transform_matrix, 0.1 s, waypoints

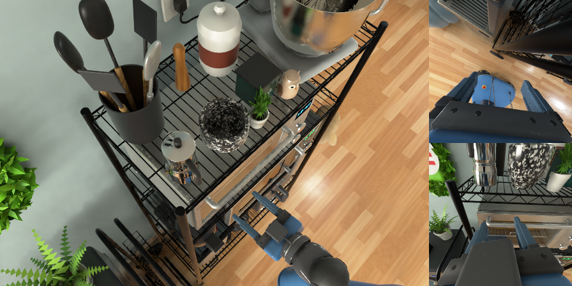R 542 -64 1514, 97 0 -26, 6 -97 22, 58. L 436 224 895, 14 -7 -99, 33 -94 11, 94. Camera 430 160 2349, 31 -31 -90, -70 -72 1
right matrix: 0.255 0.056 0.965 0.542 0.227 -0.974 -0.003 -0.064 0.940 0.220 -0.261 1.514; gripper: 0.058
left matrix: 0.933 0.330 0.143 0.436 0.342 -0.937 -0.065 0.224 0.112 0.110 -0.988 0.895; gripper: 0.094

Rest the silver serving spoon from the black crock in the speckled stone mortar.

right matrix: 0.197 0.051 0.979 0.547 0.217 -0.976 0.008 -0.056 0.956 0.211 -0.203 1.568
left matrix: 0.933 0.330 0.143 0.435 0.342 -0.938 -0.066 0.224 0.112 0.110 -0.988 0.895
